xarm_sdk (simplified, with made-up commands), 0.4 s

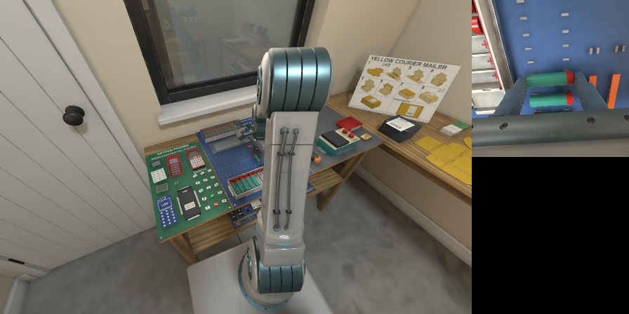R 462 -169 26, 0 -1 -100, 100 8 0, 64. Base. Camera -2 121 586, 64 -25 -72, -37 -93 0
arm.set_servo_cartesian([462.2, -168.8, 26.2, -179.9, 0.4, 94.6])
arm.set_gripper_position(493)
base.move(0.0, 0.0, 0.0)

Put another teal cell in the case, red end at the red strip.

arm.set_servo_cartesian([451.2, -163.9, 54.4, -179.9, 0.4, 94.6])
arm.set_gripper_position(408)
base.move(0.1, 0.0, 0.0)
